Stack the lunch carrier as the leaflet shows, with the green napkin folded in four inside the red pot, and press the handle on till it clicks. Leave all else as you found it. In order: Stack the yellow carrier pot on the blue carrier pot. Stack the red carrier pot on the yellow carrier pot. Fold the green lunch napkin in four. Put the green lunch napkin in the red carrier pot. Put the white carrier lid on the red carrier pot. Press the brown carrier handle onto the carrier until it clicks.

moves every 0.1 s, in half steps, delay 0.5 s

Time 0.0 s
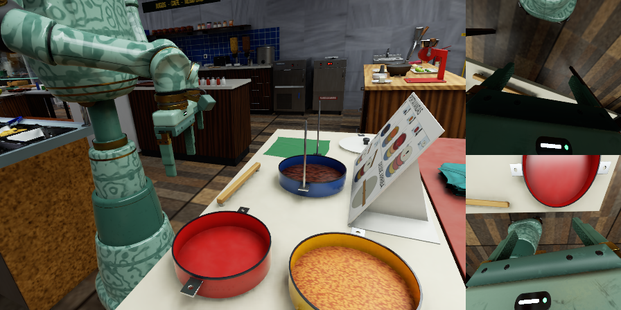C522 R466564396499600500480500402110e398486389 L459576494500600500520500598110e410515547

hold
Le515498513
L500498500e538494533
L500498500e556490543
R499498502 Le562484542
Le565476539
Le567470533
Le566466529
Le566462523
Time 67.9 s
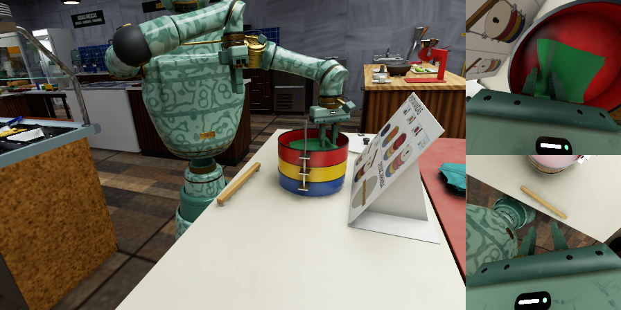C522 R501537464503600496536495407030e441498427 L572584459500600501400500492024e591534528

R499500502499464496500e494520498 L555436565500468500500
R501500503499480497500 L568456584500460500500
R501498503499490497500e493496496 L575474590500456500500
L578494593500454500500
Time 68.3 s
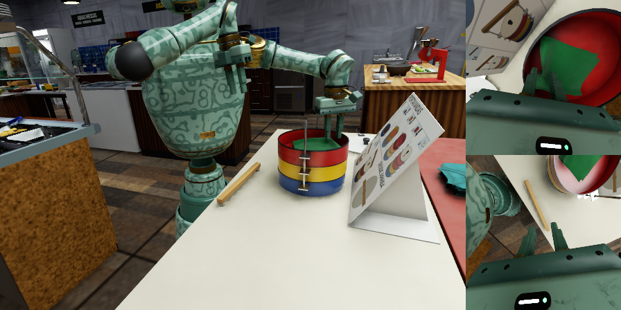C522 R502537464514599495582485444030e440507426 L575575460500600500400500491024e593530529

L578508593500454500500
L578524591502456501500
L577534589502458501500
L573542588500458500500
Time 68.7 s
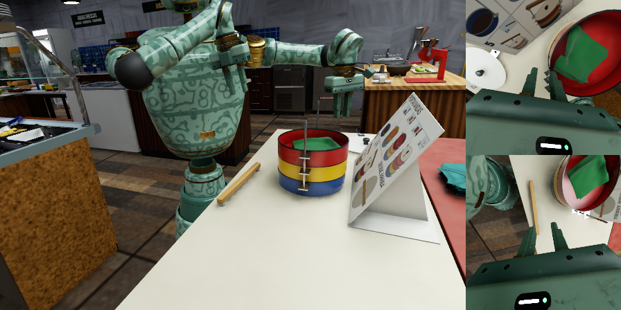C522 R502537464519598498592481467030e439513426 L587563475500600500406500467024e596519543

L572546585498458499500
L572548585498458499500
L572548585500460500500
L571548583501460498500
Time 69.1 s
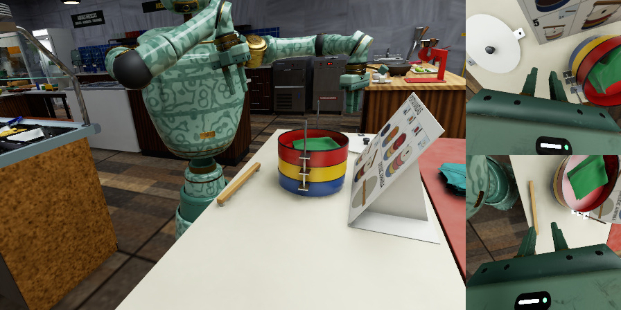C522 R502537464520598498592481467030e439512425 L604566494500600500422500438024e593509564

L565548579501462498500
L556548568501468498500
L545546556501474498500
L527538534500482500500
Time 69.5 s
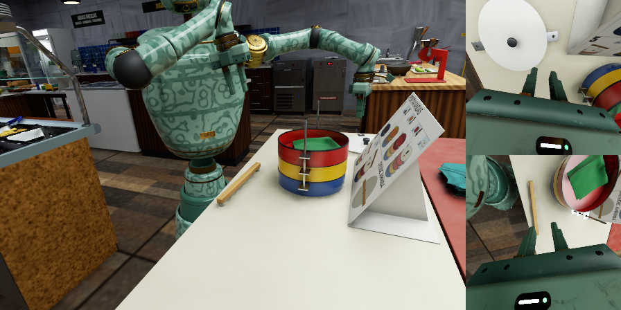C522 R502537464520598498592481467030e439512425 L620577513499600499445499416024e589500574

L512526514500492500500
L503514503
L500506500
hold
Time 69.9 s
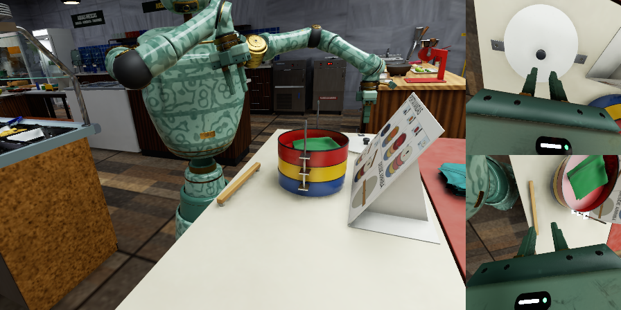C522 R502537464520598498592481467030e439512425 L633587529500600500469500405024e588500576

hold
hold
hold
hold
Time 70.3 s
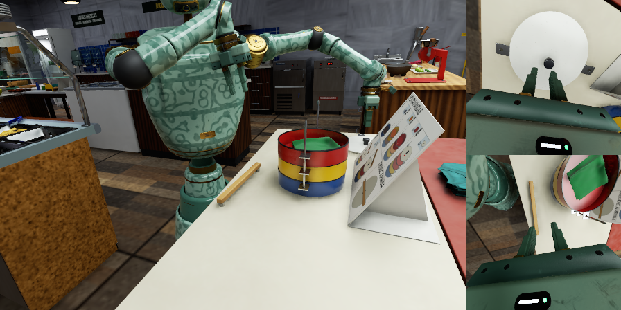C522 R502537464520598498592481467030e439512425 L636592532500600500475500403024e589502574

hold
L501500498
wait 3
L497508497500500500535
L499520491
L498538487500502500500
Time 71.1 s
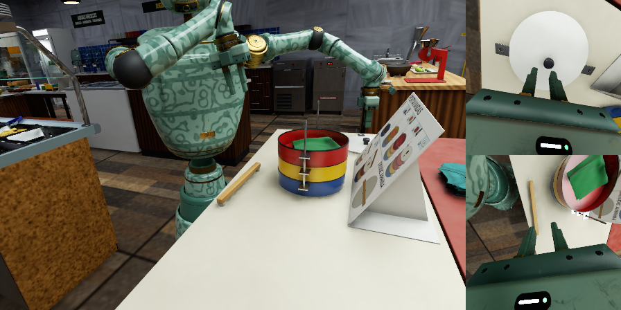C522 R502537464520598498592481467030e439512425 L636593532500600500475500403024e589502574

L498552485500504500500
L499558489
L499554496
L498540499
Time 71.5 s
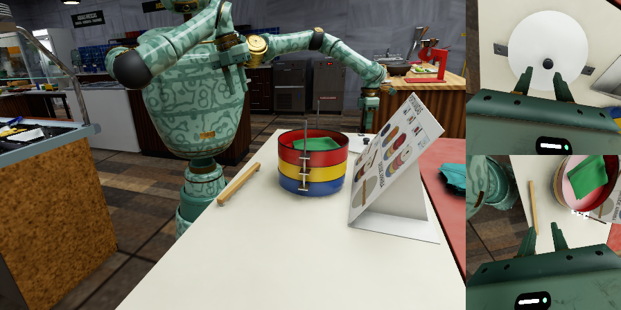C522 R502537464520598498592481467030e439512425 L636594531500600500475500403057e589502574

L497524501
L499512502
L500506500
L500502500
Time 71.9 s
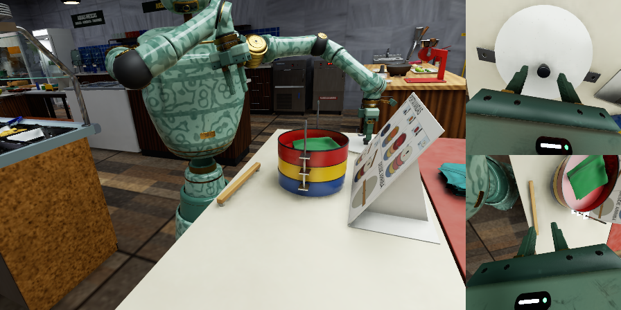C522 R502537464520598498592481467030e439512425 L636605528500600500473500404059e591508569

hold
hold
L498498499500500500460
L498498499500500500460
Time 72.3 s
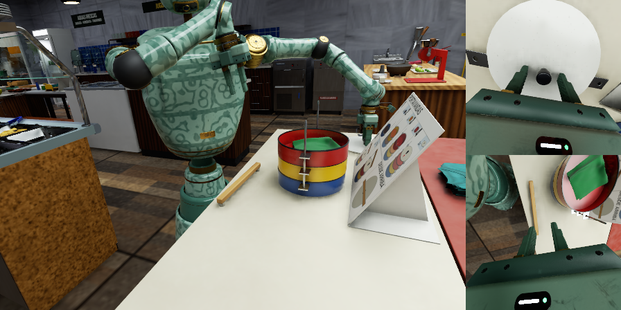C522 R502537464520598498592481467030e439512425 L636610529500600500473500404059e592511567

L500498500500500500460
L499500502500500500490
L499496502500500500490
L499486502500500500490
L500470500
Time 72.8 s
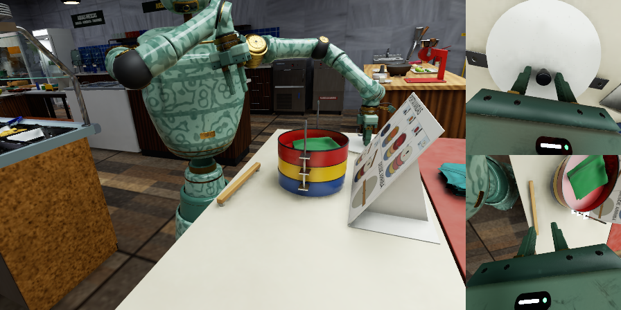C522 R502537464520598498592481467030e439512425 L636611528500600500473500404033e592512566

L500440500
L497412501
L497394501e484464537
L499388502e480466538
L500386500
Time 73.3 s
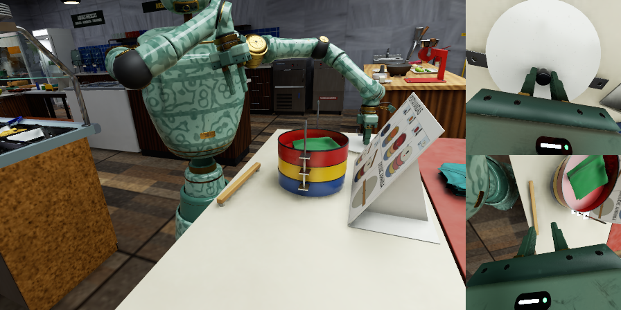C522 R502537464519598498592481467030e439512425 L636610529500600500473500404027e592511567

L497384501
L498382499
L498384499
L495386496
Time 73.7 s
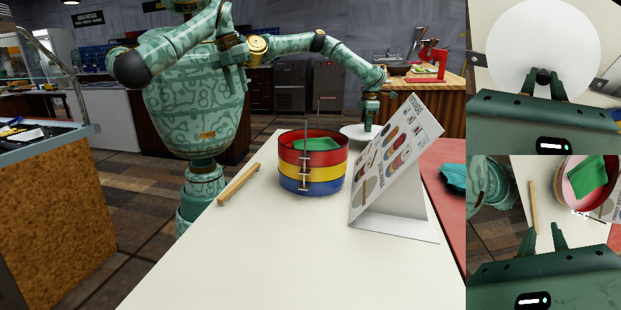C522 R502537464519598498592481467030e439512425 L636593529500600500473500404027e589504573

L487388490
L468398473500502500500
L451412455500504500500
L435438440
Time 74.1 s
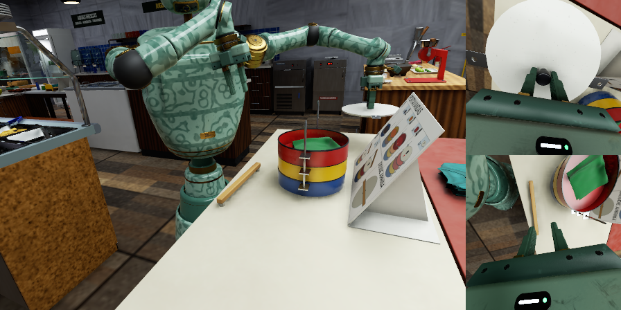C522 R502537464519598498592481467030e439512425 L636569529500600500473500404027e586497579

L423464430499504502500e510498482
L417484424499506502500e516510476
L416494421e520516469
L416498421500504500500e528530458
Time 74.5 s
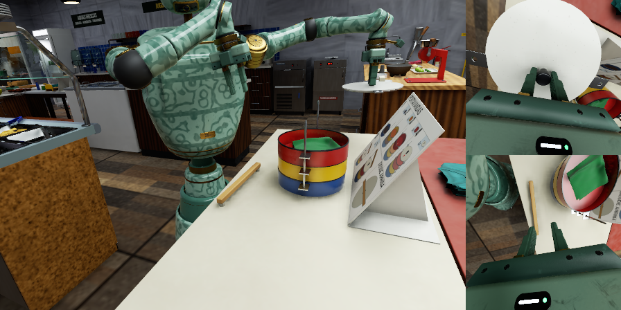C522 R502537464519598498592481467030e439512425 L632546526500600500472500404027e584492580

L417498424497506501500e531542449
L431498439497504501500e524534455
L448500452e511494464
L454498459499502502500e500454473
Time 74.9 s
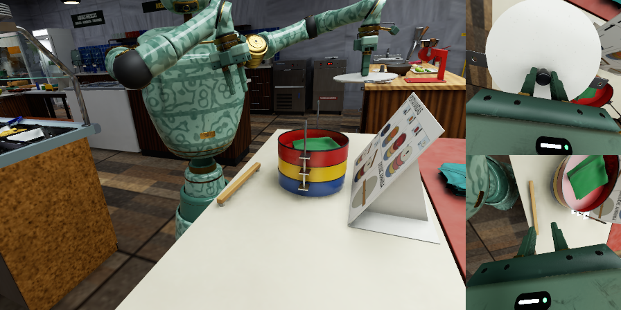C522 R502537464519598498592481467030e439512425 L617537512500600500469500405027e586490576

R497500501 L449498455e496438467
L437498441498504499500e492428451
L424500428498504499500
L416504421497506501500
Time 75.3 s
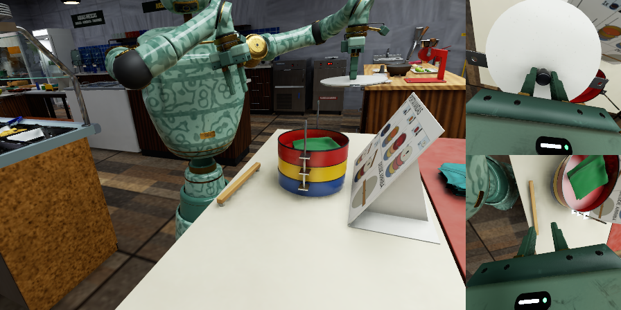C522 R502537464519598498592481467030e439512425 L601537496501600500466500406027e591497567

L414506421
L414508421497504501500
L417512424497504501500
L423514430497504501500
